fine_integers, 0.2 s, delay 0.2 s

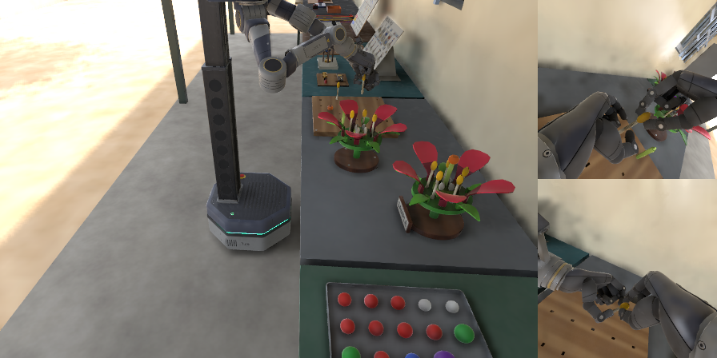R 534 -190 1045, 15 30 -94, 99 -1 15, 2, tips 15 35 124, 16 59 126, 6 45 63, -10 42 56, -22 42 51. L 539 -184 1000, -40 -85 -35, -91 40 7, 11, tips 18 -28 107, 17 -65 108, 6 -43 73, -10 -41 63, -22 -39 57. Base. Camera 272 -1591 1519, -8 81 -58, 100 9 -2
53405,-19014,104532,-21023,-21318,-4906,227,1524,3457,12406,1565,5860,12584,633,4507,6347,-990,4215,5590,-2204,4161,5099,53882,-18365,100035,11313,-16362,6963,1131,1798,-2799,10660,1743,-6543,10770,638,-4317,7337,-1027,-4109,6317,-2156,-3866,5746,0,0,0

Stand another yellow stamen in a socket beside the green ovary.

53407,-19013,104530,-21022,-21315,-4905,0,1624,4616,12030,1758,4667,12174,626,4449,6360,-998,4196,5617,-2137,4077,5172,54255,-17720,100263,11315,-16360,6961,1137,1699,-2799,10660,1807,-6509,10771,637,-4326,7373,-1023,-4008,6578,-2053,-3866,5912,-22,-15,1
